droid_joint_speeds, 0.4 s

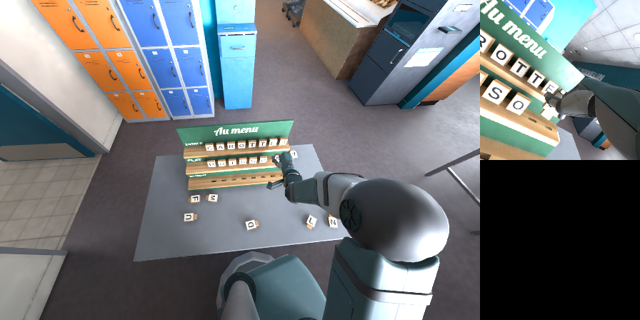R joints -66 38 122 -48 5, 285 553 175, 16 49 -86, 41 76 51, 0, tips 53 61 111, 21 43 63, 4 51 120. Torso joints 710. Base. Head 70 58. Camera -36 239 828, 18 50 -84, 94 -34 0

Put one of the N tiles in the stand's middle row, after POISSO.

[-0.01, -0.24, 0.04, 1.13, -0.12, 1.00, 0.000, 0.000, 0.000, 0.000, 0.000, 0.000, 0.000, 0.000, 0.000, 0.000, 0.000, 0.000, 0.000, 0.00, 0.00]
